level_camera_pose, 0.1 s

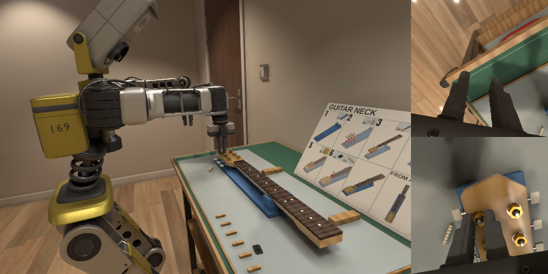R 48 326 984, -1 100 0, 97 1 25, 13. L -109 238 1205, 0 100 1, 88 0 -48, 25. Base. Camera 402, -2 26 97, 100 8 0
R512582496499600500597501525013 L473559551500600501588500452025 B500500500

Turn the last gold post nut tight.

R512582496500600500598500478000 L473560551
